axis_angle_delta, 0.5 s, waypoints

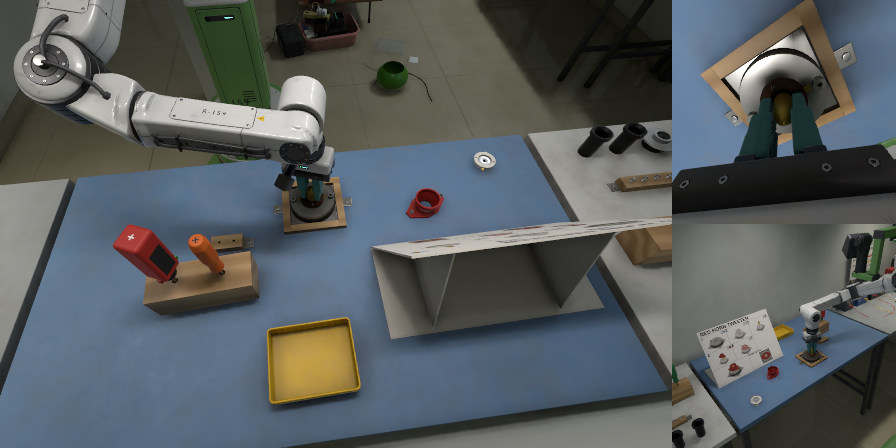R 674 227 56, 0 0 -100, -34 -94 0, 20. Base. Camera 1116 232 638, -52 6 -85, 12 99 -1

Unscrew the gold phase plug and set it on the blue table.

position: 0.0 0.0 0.0; rotation: 0.00 0.00 1.00 61.5; gripper: 0.0
base: 0.0 0.0 0.0
